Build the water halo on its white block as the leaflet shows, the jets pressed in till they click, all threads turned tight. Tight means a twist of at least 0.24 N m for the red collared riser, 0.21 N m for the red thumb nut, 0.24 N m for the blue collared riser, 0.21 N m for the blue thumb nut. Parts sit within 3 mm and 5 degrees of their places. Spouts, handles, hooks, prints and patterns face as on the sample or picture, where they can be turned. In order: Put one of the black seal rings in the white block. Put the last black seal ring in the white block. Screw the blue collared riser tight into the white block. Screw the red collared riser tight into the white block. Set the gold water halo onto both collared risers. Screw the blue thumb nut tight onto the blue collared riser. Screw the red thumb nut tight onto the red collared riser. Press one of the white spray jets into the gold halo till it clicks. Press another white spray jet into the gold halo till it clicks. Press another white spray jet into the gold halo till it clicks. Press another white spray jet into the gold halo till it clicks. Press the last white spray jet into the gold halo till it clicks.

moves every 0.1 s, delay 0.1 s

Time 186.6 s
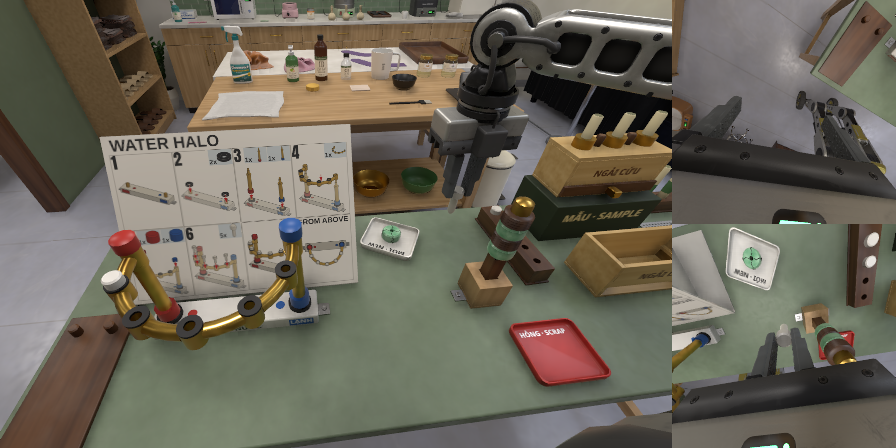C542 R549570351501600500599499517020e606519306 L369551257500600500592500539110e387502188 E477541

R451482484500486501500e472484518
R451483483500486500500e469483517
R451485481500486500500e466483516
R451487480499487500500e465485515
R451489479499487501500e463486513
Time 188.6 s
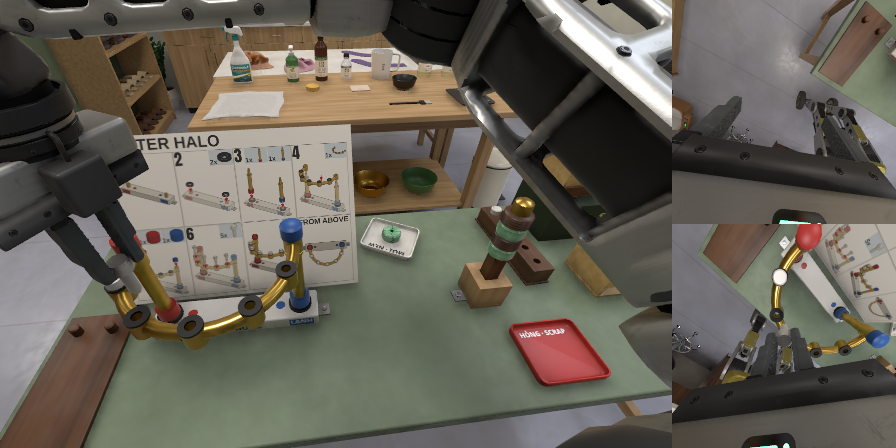C542 R450557301500600500542500591020e521502315 L369551257500600500592500539110e387502188 E477541

R498511499
R500505500
hold
hold
R501505500
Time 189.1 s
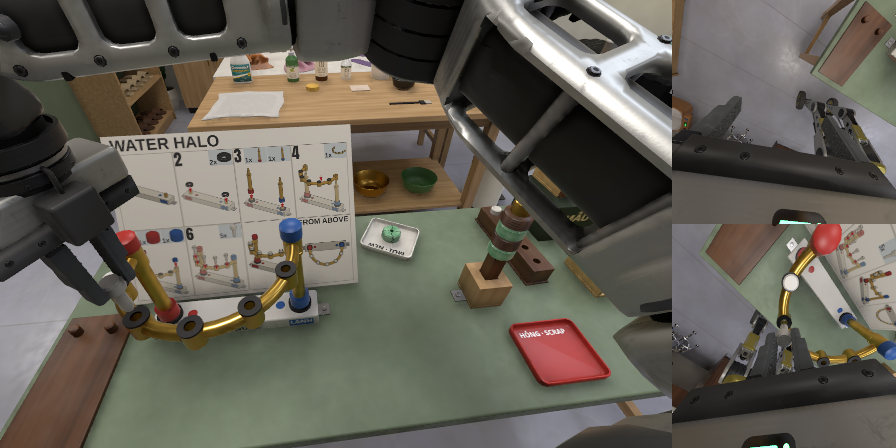C542 R448561300500600500540500592020e519504315 L369551257500600500592500539110e386502188 E477541

R501510500500500501500
R500512500
R500511500
R500511500
R500511500
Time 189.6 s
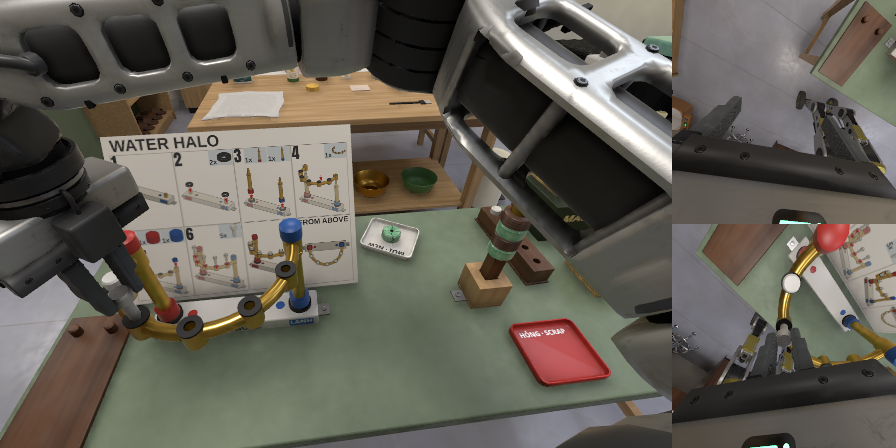C542 R448567300499600500540500592020e519507316 L369551257500600500592500539110e386502188 E477541

R500511500
R500513500
R500516500
R500516500
R501520500
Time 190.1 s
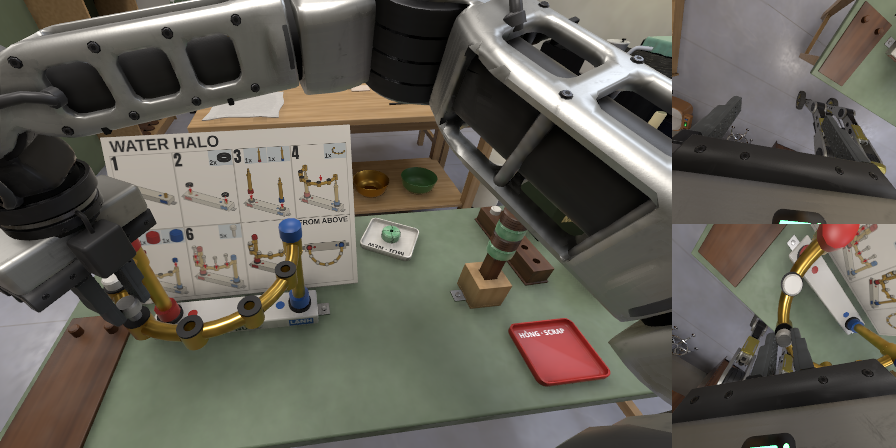C542 R448571300498600501540500592020e519509317 L369551257500600500592500539110e386502188 E477541

R501520500
R501519500
R500521500
R500521500
hold
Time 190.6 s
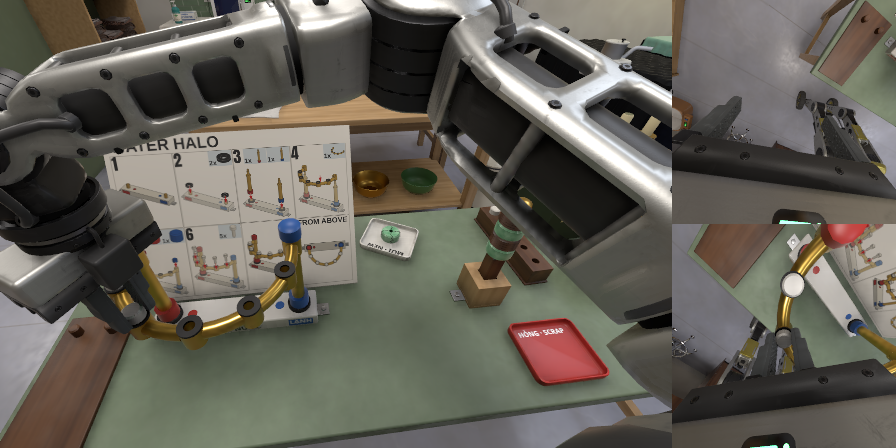C542 R448574300498600501540500592020e518511318 L369551258500600500592500539110e386502188 E477541

hold
R500515500
R500509500e499500499
R500504500
R500500500
R500499500
hold
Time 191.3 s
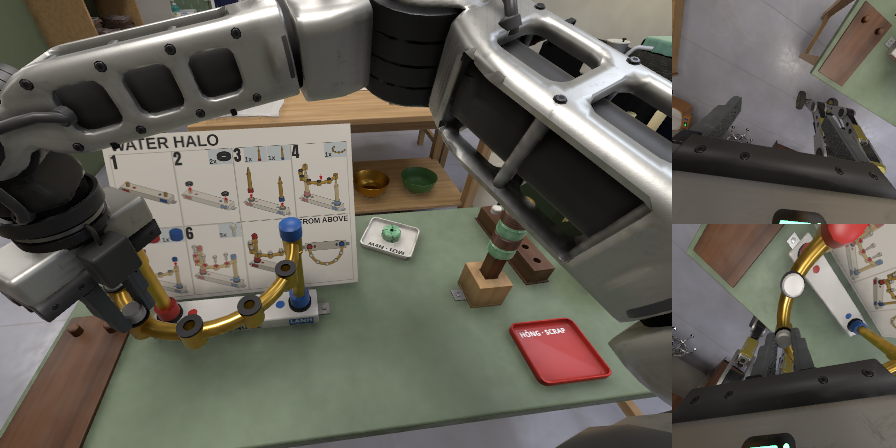C542 R448574299499600501540500592020e519509317 L369550257500600500592500539110e387502188 E477541

hold
R500499500500500500514
hold
hold
hold
R500496500
